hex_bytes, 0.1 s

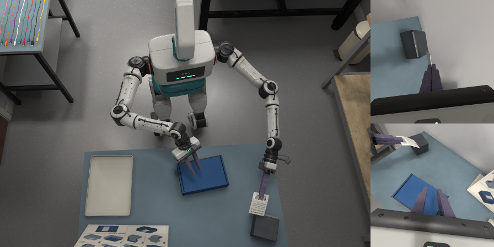R 87 1407 345, 35 81 -47, -80 0 -60, 30. L 415 1489 242, -25 35 -90, -9 -94 -34, 0. Base. Camera 1654, 2 92 39, 100 -2 0

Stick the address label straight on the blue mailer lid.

86F844855800800800C3F71A80880C88482C7E5FFF800800800
